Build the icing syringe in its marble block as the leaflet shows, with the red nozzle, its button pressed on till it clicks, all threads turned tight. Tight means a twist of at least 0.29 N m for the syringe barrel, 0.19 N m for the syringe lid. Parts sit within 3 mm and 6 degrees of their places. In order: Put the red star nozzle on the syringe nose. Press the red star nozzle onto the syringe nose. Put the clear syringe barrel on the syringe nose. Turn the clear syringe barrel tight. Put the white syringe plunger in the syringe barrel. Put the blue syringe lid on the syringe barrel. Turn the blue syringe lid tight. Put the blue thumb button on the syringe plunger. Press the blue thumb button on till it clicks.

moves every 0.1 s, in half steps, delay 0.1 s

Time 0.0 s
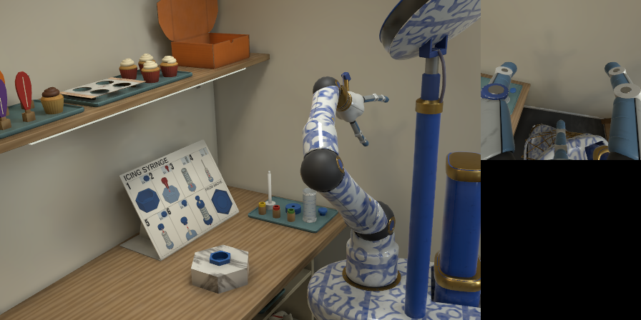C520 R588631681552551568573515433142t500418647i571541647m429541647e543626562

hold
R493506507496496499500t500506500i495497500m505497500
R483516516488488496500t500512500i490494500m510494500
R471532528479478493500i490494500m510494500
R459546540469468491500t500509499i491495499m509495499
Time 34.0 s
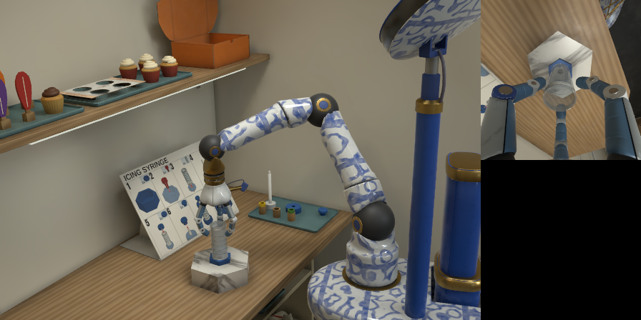C520 R476699638500600500508500400055t500465646i531518646m470518646e553620658

R500500498498392500500e496534540
R500500500500390500500
R500500502500390500500
R500500500500396498500
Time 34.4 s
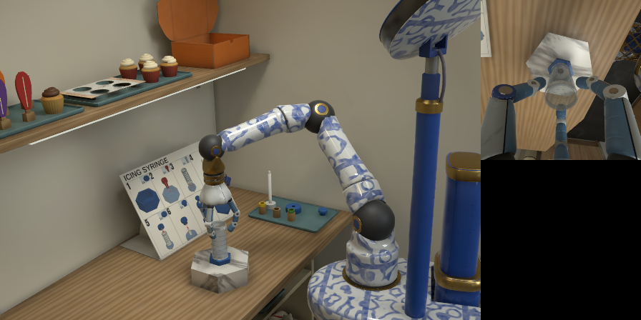C520 R476699639500600500578500437055t500465646i531518646m470518646e552627665

R500500498500410498500e492536527
R500500498498430500500
R500500500498460500500
R500500500500486500500
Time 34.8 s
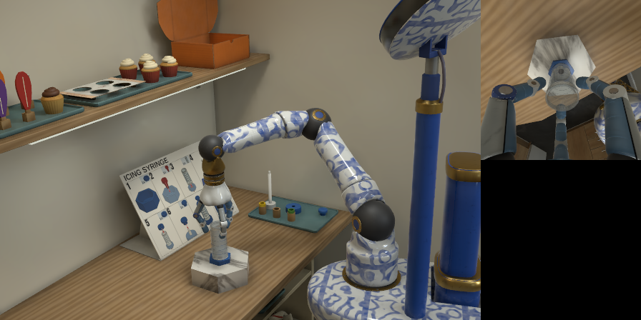C520 R476699638500600500600500493055t500465646i531518646m470518646e551633670

hold
hold
R500500500500502500500t500502500i498499500m502499500
Rt500504500i496498500m504497500
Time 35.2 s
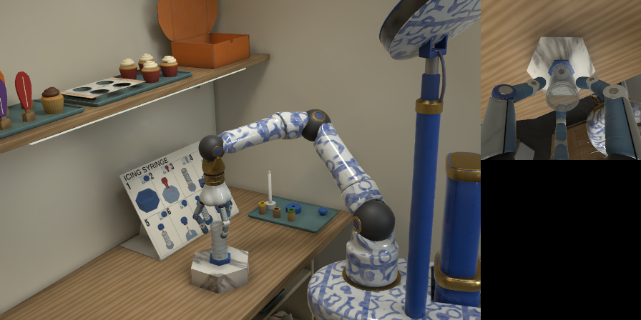C520 R476699638500600500600500495055t500465646i531518646m470518646e551633670

R500498500500502500500t500504500
R500498500500506500500t500504500i496498500m504497500
R500500500500530500500t500504500i496497500m504498500
R500502500500556500500t500504500i496497500m504498500
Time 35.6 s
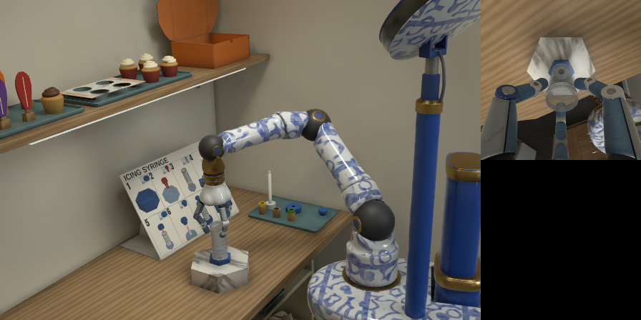C520 R476699638500600500600500490046t500469646i527516647m473515646e551632669

R500500500502580500500t500501500i499500500m501499500
R500500500502600500500t500508497i487495495m511492495
R500502500500608502500t500517493i476489489m522486489e507468471
R500502500500608502500t500523489i468485483m529482483
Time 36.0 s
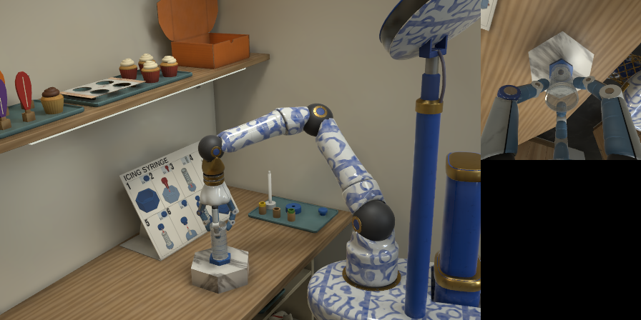C520 R476700638500600500574500432043t500471646i527514646m475515646e552625663

R502500500502610502500t500522490i470486484m528483484
R500500498502610500500e504470464
R500500500500610500500
R500502502500610502500
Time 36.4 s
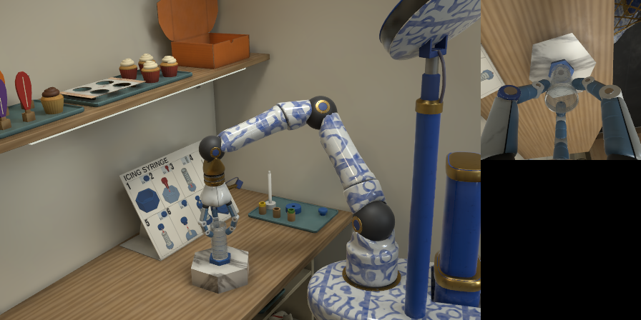C520 R476700638500600500501500400041t500473645i526514646m475514646e553618655

R500502500502608502500
R500500498502610500500e497478465
R500500498500608500500
R500500500500610502500
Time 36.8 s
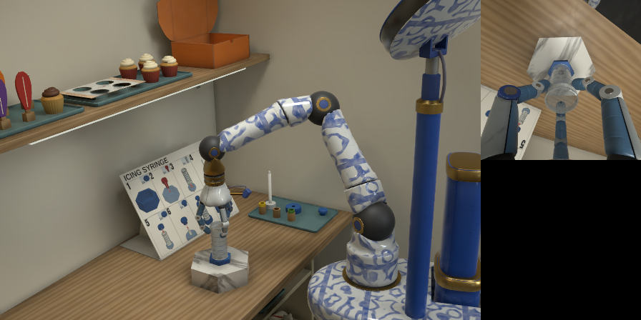C520 R476700638500600500428500431041t500472645i526514646m475514646e553613647

R500500500502610500500
R500500500500608500500i470487485
R500500500500610502500e498490473
R500500500502608502500
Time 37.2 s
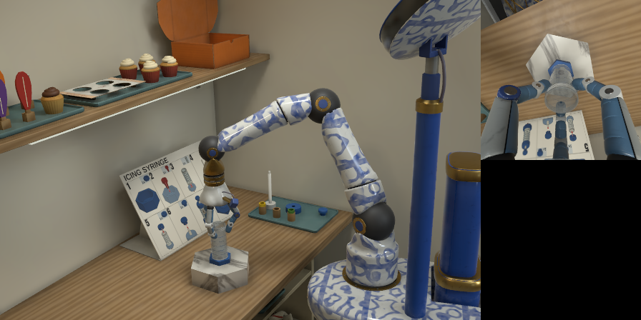C520 R476700638500600500400500506041t500473645i526514646m475514646e553610640

R500500500502610500500
R500500500500610500500
R500500500500610502500
R500500500500610502500
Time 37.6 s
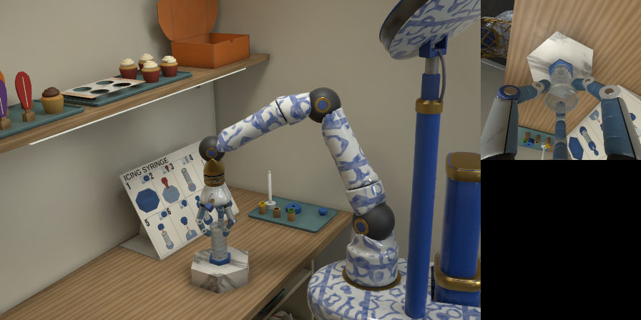C520 R476700638500600500436500577041t500473645i525514646m475514646e552608634

R500500500500610500500e496498485
R500498500500608500500
R500498500502608500500
R500498500502606500500
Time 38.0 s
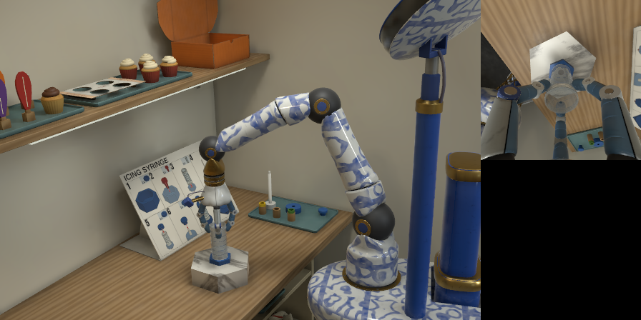C520 R476701639500600500512500599041t500473645i525514646m475514646e551608630

R500500500500592500500
R500500500500570500500
R500498500500540500500
hold
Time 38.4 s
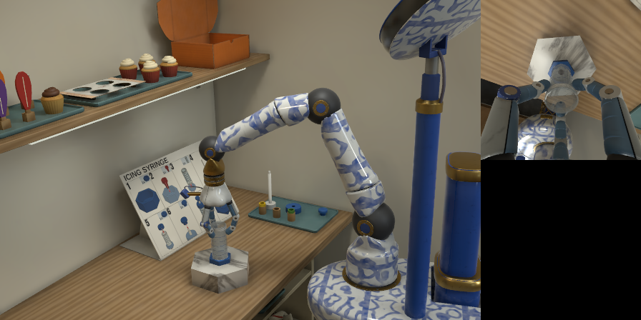C520 R476701639500600500567500574041t500473645i525514646m475514646e551607628

Rt500521491i470488485m529484484
hold
hold
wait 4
Rt500511496i484493494m516492494
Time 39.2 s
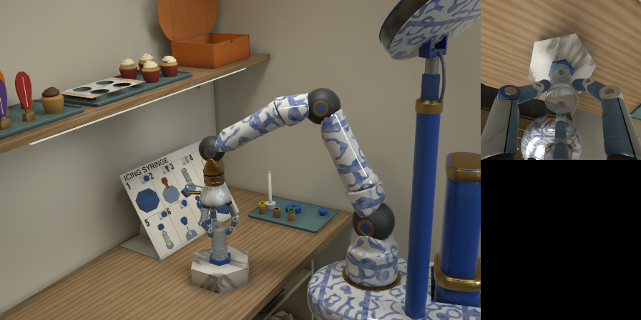C520 R476700639500600500569500573042t500472646i526515646m474515646e551607628

Rt500499500i499500500m501500500
Ri501500500m499500500
R500498500500498500500t500498500i501501500m499500500
R500498500500494500500t500499500i501501500m499500500
R500498500500488500500t500498500i502501500m499501500
R500498500500468500500t500497500i503502500m497502500
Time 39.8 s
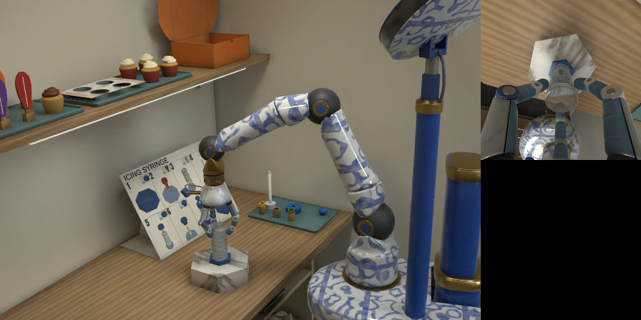C520 R476700638500600500565500576047t500470646i528516646m472515647e551607628

R500500500500444500500i502501500e504500513
R502500500500420500500m499501500
R502500500500404500500t500498500m499501500
R500498500500396500500i501500500
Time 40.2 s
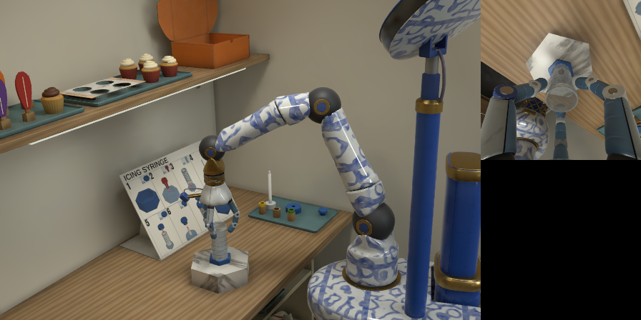C520 R476700638500600500516500599052t500467646i530517646m470517647e552607630

R500498500498392500500t500498501e502506523
R500500500498394498500
R500500500500394498500
R500500500500394500500
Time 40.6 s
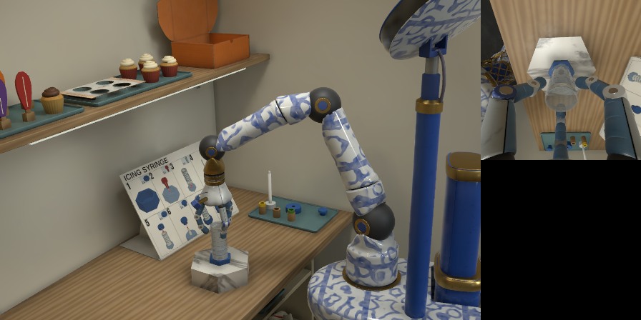C520 R476700638500600500440500580054t500465647i531517646m470518647e552608634

R500500500498396500500e504508527
R500500500498396500500
R500500502500394498500
R500500500500394498500e501512531
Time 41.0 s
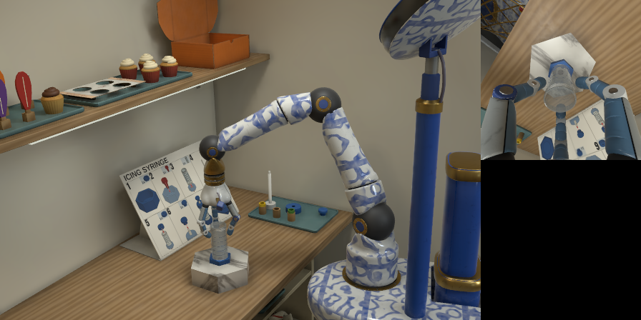C520 R476700638500600500401500514054t500465647i531517646m470518647e553610639

R500500500498394498500
R500500502498396500500
R500500500498394500500
R500500498500394498500e500520536
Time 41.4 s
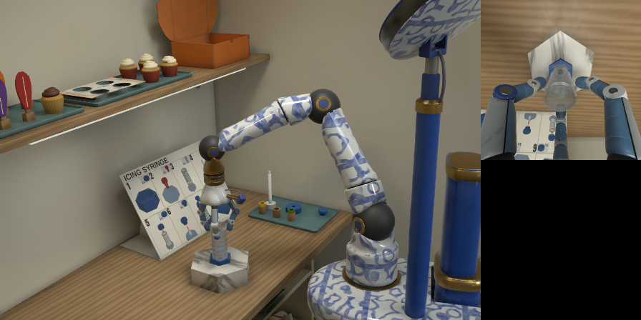C520 R476700638500600500421500439054t500465647i531517646m470518647e553613646

R500500500500398498500
R500500500498412500500
R500500500498432500500
R500500500500462500500
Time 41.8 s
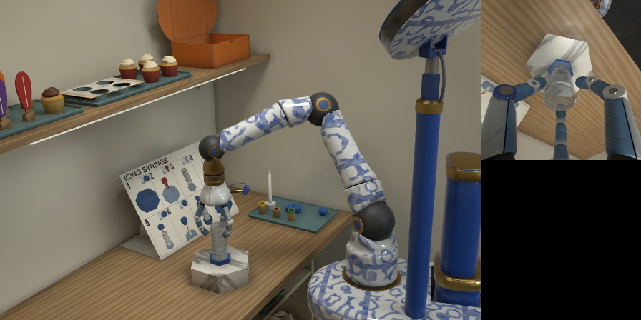C520 R476700638500600500475500403054t500465647i531517646m470518647e553617653

R500500500
hold
R500500500500500500500
R500500500
hold
Rt500503500i498499500m503498500
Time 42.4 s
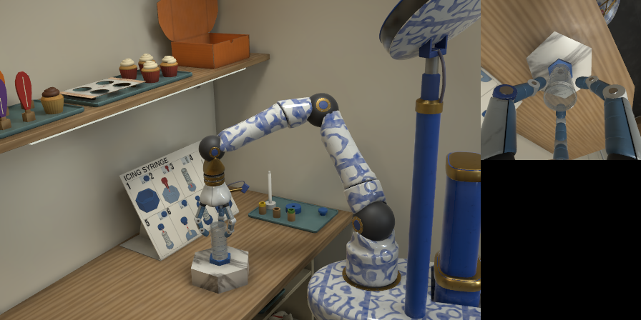C520 R476700638500600500480500402054t500465647i531517646m470518647e553617653

Rt500505500i496498500m505497500
R500500500500502500500t500505500
Rt500506500i496498500m505497500
R500500500500506500500t500501500i496498500m505497500
R500500500500530500500i499500500m501500500
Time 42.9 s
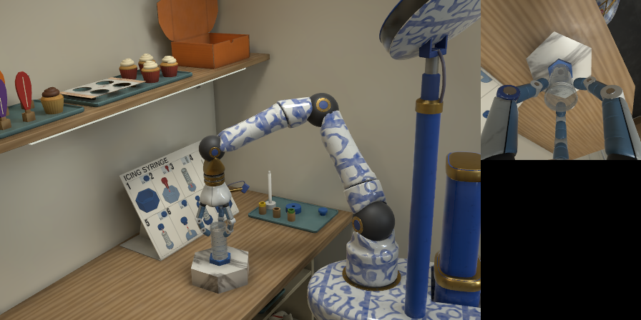C520 R476700638500600500479500402045t500470647i527515647m474515647e553617653

R500500500500558500500t500510496i489494496m511493495
R500502500502584500500t500520492i478489490m521487489e498486475
R500502500502602500500t500527488i470484483m529482482
R500500500500610502500t500525489i471485484m527482484
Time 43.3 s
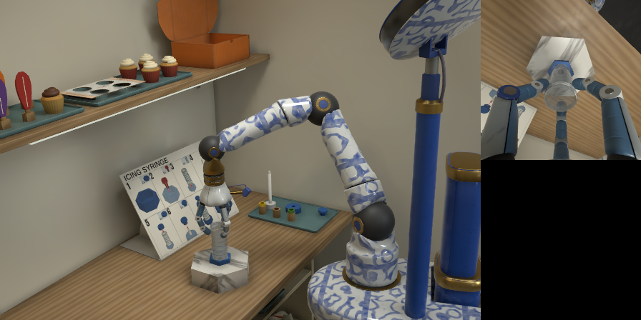C520 R476700638500600500435500424042t500471646i525514646m476515646e553614648

R500500498500612502500i472485485
R500500498502614500500m527481484
R500500500502612500500e496490473
R500500500500612502500
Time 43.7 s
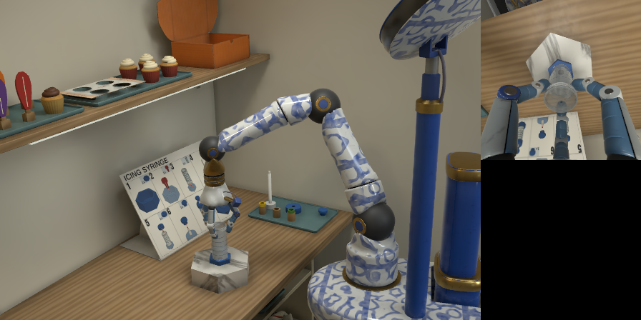C520 R476700638501600500400501498041t500471646i525514646m476515646e553610640

R500500500500612502500
R500500500502612500500
R500500500502614500500
R500500500500614502500
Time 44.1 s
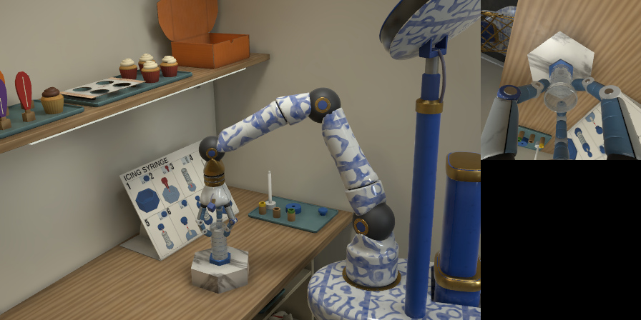C520 R476701638501600500431500572041t500471646i525514646m476515646e552609634

R500500500500614502500e499496484
R500500500502614500500m526480484
R500500500502610500500
R500498500502592500500
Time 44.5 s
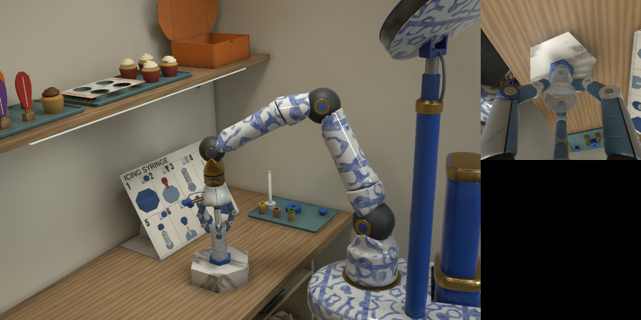C520 R476701638500600500509500600041t500471646i525514646m476515646e551608630

R500498500500572500500
R500500500500542500500
Ri469488484m523477484
Ri468490484
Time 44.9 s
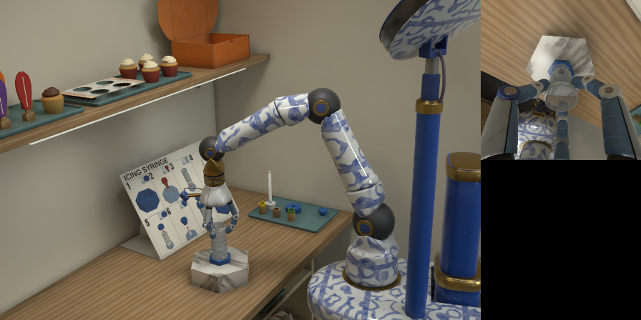C520 R476701638500600500550500587041t500471646i528511646m479517646e551607628

R498498500500502500500i467491484m521475484
R498498500500504500500
R498500500500510500500
R498500500500516500500i466492484m521475484
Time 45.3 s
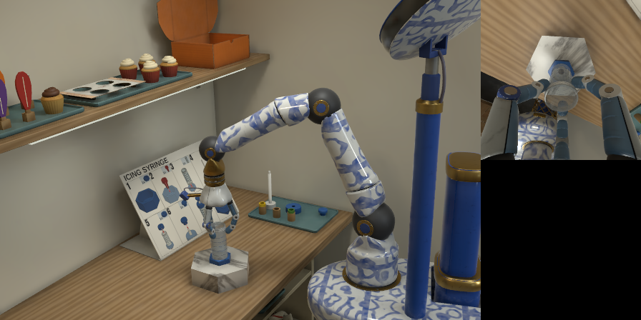C520 R476701638500600500550500586041t500471646i528511646m479516646e551607628

R498500500500518500500
R498500500500518500500i466493484m520474484
R500500500500514500500
hold
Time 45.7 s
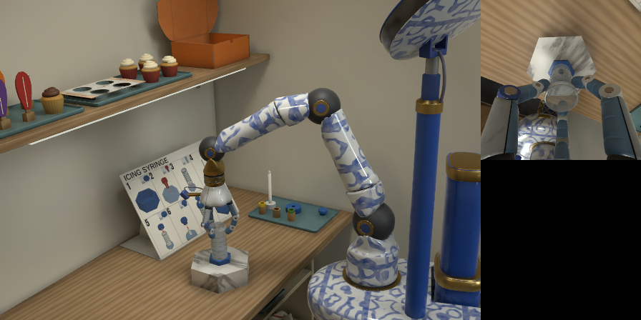C520 R476701638500600500559500581041t500471646i528511646m479516646e551607628

Ri465494484m519473484
hold
Rt500518493i473492488m518480488
R498500500500504500500t500506498i490498497m506493497
Rt500499500i500500501m499500500
Rt500499500i500501500m498500500
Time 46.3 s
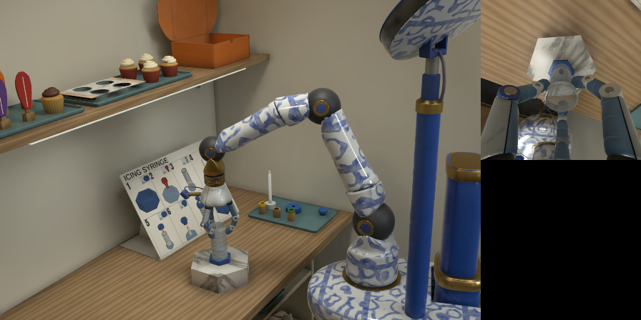C520 R476701638500600500559500580042t500471646i529511646m479518646e551607628

R500500500500502500500t500498500i501501500m498500500
Rt500498500i501501500m498499500
R500500500500500500500t500494500i504504500m494502500
Rt500494500i504506500m491501500
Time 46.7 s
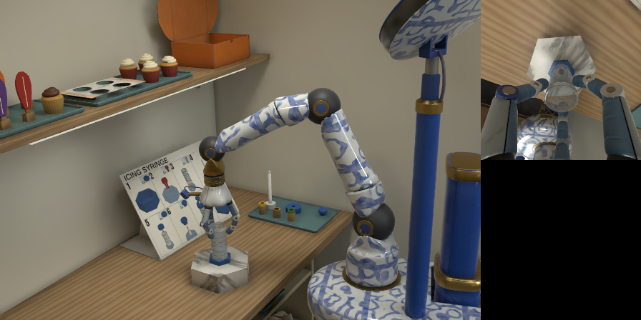C520 R476701638500600500560500580047t500468646i531512646m476518646e551607628

Ri502505500
Ri500504500m495500500
hold
R500496500
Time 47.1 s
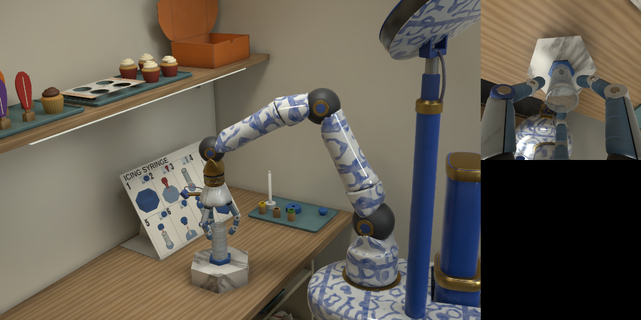C520 R476701638500600500560500580059t500463646i533518646m468520646e551607628

R500484500m500499500
R500470502
R502462502
R505460509502498500500
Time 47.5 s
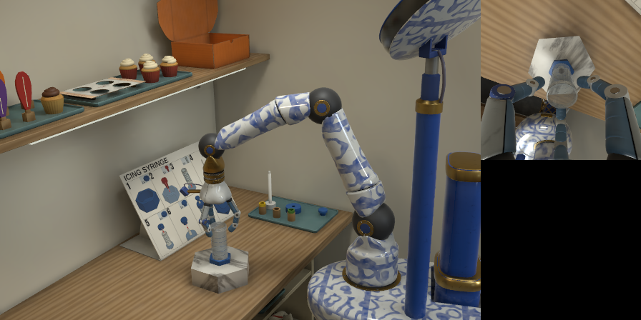C520 R476696639500600500560500580059t500463646i533518646m467519646e553606627

R517466533506494503500
R529476559512490504500
R538484579515488506500
R541490588517488507500
